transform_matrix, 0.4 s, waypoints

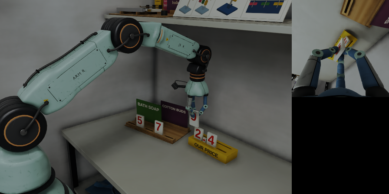R 616 -227 1019, 5 0 -100, 97 -25 5, 3, tips 0 -14 146, 6 5 145, -5 5 146. Base. Camera -326 -605 1451, 78 52 -34, 55 -83 0
matrix: 0.247 0.968 0.048 0.616 0.969 -0.248 -0.002 -0.227 0.010 0.047 -0.999 1.019; gripper: 0.003; thumb: 0.000 -0.014 0.146; index: 0.006 0.005 0.145; middle: -0.005 0.005 0.146
base: 0.000 0.000 0.000

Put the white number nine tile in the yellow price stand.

matrix: 0.293 0.954 0.065 0.607 0.956 -0.293 -0.019 -0.348 0.001 0.067 -0.998 1.015; gripper: 0.004; thumb: 0.000 0.003 0.138; index: -0.012 -0.007 0.132; middle: 0.012 -0.007 0.133
